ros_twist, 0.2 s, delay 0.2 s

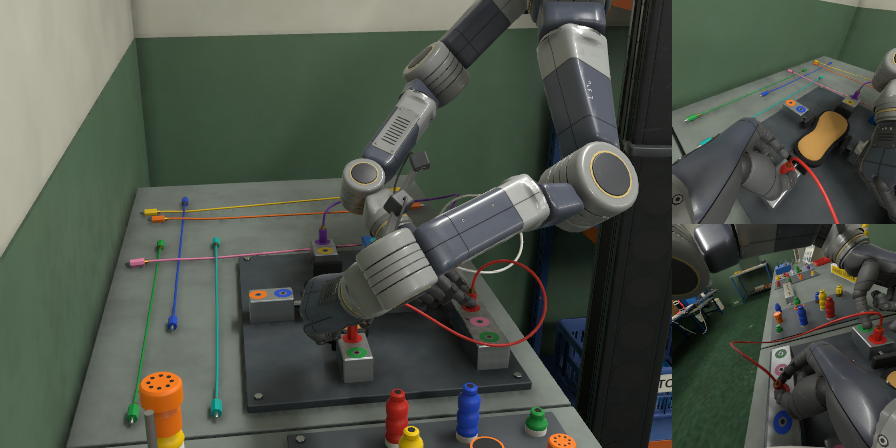R 203 343 66, -80 6 -60, 10 99 -3, 0, tips 14 38 123, 17 59 126, 7 45 62, -10 43 56, -22 42 50. L 360 455 82, -21 -61 -77, -96 26 6, 10, tips 15 -29 124, 15 -65 125, 7 -44 74, -10 -41 66, -21 -39 59. Base. Camera 273 1371 593, 11 -92 -38, -99 -11 0

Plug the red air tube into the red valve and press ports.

right_twist: {linear: {x: 0.005, y: 0.012, z: 0.011}, angular: {x: 0.00, y: 0.00, z: 0.00}}
right_gripper: {position: 0.000}
right_thumb: {thumb_x: -0.007, thumb_y: -0.065, thumb_z: 0.040}
right_index: {index_x: -0.015, index_y: 0.062, index_z: 0.043}
right_middle: {middle_x: 0.000, middle_y: 0.000, middle_z: 0.000}
right_ring: {ring_x: 0.000, ring_y: 0.000, ring_z: 0.000}
right_little: {little_x: 0.000, little_y: 0.000, little_z: 0.000}
left_twist: {linear: {x: 0.000, y: 0.000, z: -0.002}, angular: {x: 0.00, y: 0.00, z: 0.00}}
left_gripper: {position: 0.011}
left_thumb: {thumb_x: 0.000, thumb_y: 0.000, thumb_z: 0.000}
left_index: {index_x: 0.000, index_y: 0.000, index_z: 0.000}
left_middle: {middle_x: 0.000, middle_y: 0.000, middle_z: 0.000}
left_ring: {ring_x: 0.000, ring_y: 0.000, ring_z: 0.000}
left_little: {little_x: 0.000, little_y: 0.000, little_z: 0.000}
cmd_vel: {linear: {x: 0.000, y: 0.000}, angular: {z: 0.00}}
